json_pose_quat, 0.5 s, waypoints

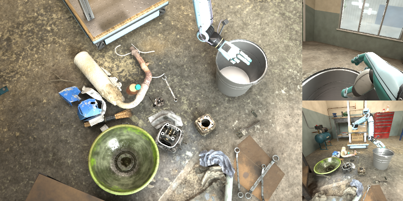R 1016 308 320, 46 51 -73, 86 -6 50, 83, tips 15 0 125, 23 97 126, 6 99 126, -10 40 66, -21 39 59. Camera 1503 -501 1799, -34 17 -92, 54 84 -4
{"arm": {"position": [1.016, 0.308, 0.320], "rotation": [0.004, -0.630, -0.684, -0.369], "gripper": 0.083, "thumb": [0.015, 0.000, 0.125], "index": [0.023, 0.097, 0.126], "middle": [0.006, 0.099, 0.126], "ring": [-0.010, 0.040, 0.066], "little": [-0.021, 0.039, 0.059]}}

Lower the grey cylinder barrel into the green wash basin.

{"arm": {"position": [1.054, 0.196, 0.347], "rotation": [-0.058, -0.659, -0.689, -0.297], "gripper": 0.049, "thumb": [0.015, 0.015, 0.125], "index": [0.024, 0.078, 0.126], "middle": [0.006, 0.081, 0.126]}}
